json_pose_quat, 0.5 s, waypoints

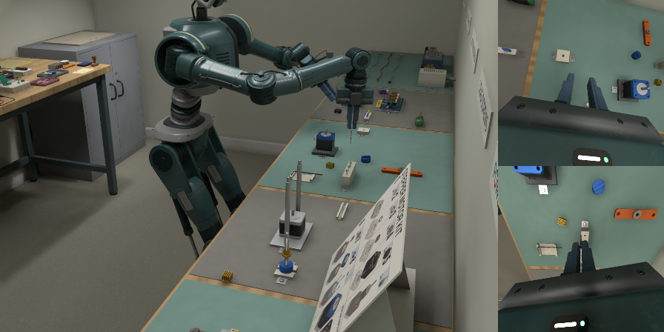R 597 -143 161, -1 0 -100, 97 26 -1, 5. L 473 198 148, 67 -6 -74, -10 -100 0, 26. Base. Camera 820 -1769 714, -30 87 -40, 94 33 0
{"right": {"position": [0.597, -0.143, 0.161], "rotation": [0.001, -0.610, -0.792, 0.003], "gripper": 0.005}, "left": {"position": [0.473, 0.198, 0.148], "rotation": [0.017, 0.932, -0.046, 0.360], "gripper": 0.026}, "base": [0.000, 0.000, 0.000]}

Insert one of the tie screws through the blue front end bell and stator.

{"right": {"position": [0.558, -0.062, 0.171], "rotation": [0.006, -0.122, -0.992, 0.002], "gripper": 0.000}, "left": {"position": [0.473, 0.198, 0.149]}}
